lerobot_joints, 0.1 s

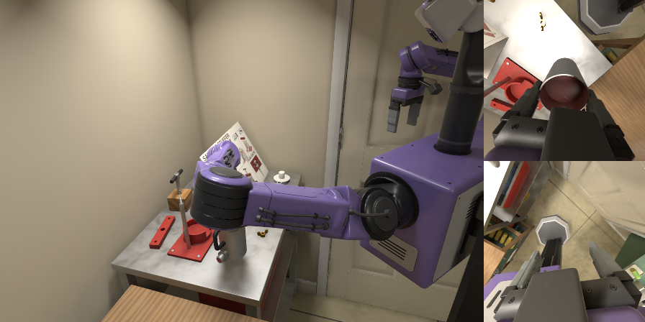R joints 155 66 68 129 1 -130 111, 301 -219 378, 0 0 -100, 0 -100 0, 94. L joints 150 67 25 114 -48 -90 -50, 445 358 169, -1 0 -100, -94 33 1, 86. Torso joints 786. Base. Camera -230 682 722, 79 -44 -43, -51 -86 -6
{"right_j1.pos": 155.1, "right_j2.pos": 65.7, "right_j3.pos": 68.4, "right_j4.pos": 129.4, "right_j5.pos": 1.4, "right_j6.pos": -130.4, "right_j7.pos": 111.3, "right_grip.pos": 100, "left_j1.pos": 149.7, "left_j2.pos": 67.2, "left_j3.pos": 24.7, "left_j4.pos": 113.8, "left_j5.pos": -47.7, "left_j6.pos": -90.4, "left_j7.pos": -49.9, "left_grip.pos": 91, "t1.pos": 785.9, "forward.pos": 0.0, "left.pos": 0.0, "turn_left.pos": 0.0}

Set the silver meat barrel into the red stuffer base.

{"right_j1.pos": 155.1, "right_j2.pos": 65.9, "right_j3.pos": 68.3, "right_j4.pos": 129.5, "right_j5.pos": 1.3, "right_j6.pos": -130.4, "right_j7.pos": 111.3, "right_grip.pos": 100, "left_j1.pos": 153.2, "left_j2.pos": 61.0, "left_j3.pos": 24.8, "left_j4.pos": 107.5, "left_j5.pos": -38.7, "left_j6.pos": -93.2, "left_j7.pos": -40.2, "left_grip.pos": 81, "t1.pos": 786.3, "forward.pos": 0.0, "left.pos": 0.0, "turn_left.pos": 0.0}
